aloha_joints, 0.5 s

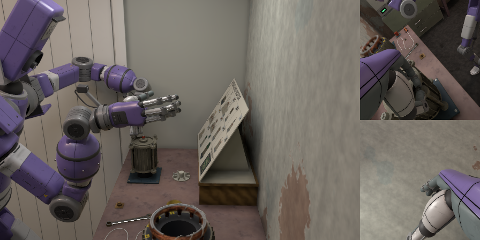R joints 60 -3 15 136 8 -70 79, 545 -237 489, 83 53 17, 52 -85 10, 96, tips 15 -12 123, 21 106 124, 4 106 125, -13 107 122. L joints 128 65 -115 93 133 -72 -87, 442 273 161, 0 0 -100, 20 98 0, 2, tips 18 -34 106, 18 -57 108, 7 -44 63, -10 -42 56. Torso joints 448. Base. Camera 525 -1099 747, 7 93 -35, 100 -8 0
[2.231, 1.143, -2.015, 1.616, 2.328, -1.249, -1.524, 0.02, 0.018, -0.034, 0.106, 0.018, -0.057, 0.108, 0.007, -0.044, 0.063, -0.010, -0.042, 0.056, 1.044, -0.049, 0.258, 2.369, 0.132, -1.222, 1.386, 1.00, 0.015, -0.012, 0.123, 0.021, 0.106, 0.124, 0.004, 0.106, 0.125, -0.013, 0.107, 0.122, 0.448, 0.000, 0.000, 0.000]

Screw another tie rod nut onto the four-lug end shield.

[2.169, 0.833, -1.984, 1.419, 2.206, -1.762, -2.325, 0.01, 0.019, -0.041, 0.103, 0.020, -0.049, 0.104, 0.007, -0.044, 0.063, -0.010, -0.042, 0.056, 1.040, -0.048, 0.260, 2.370, 0.135, -1.220, 1.385, 1.00, 0.015, -0.012, 0.123, 0.021, 0.106, 0.124, 0.004, 0.106, 0.125, -0.013, 0.107, 0.122, 0.449, 0.000, 0.000, 0.000]
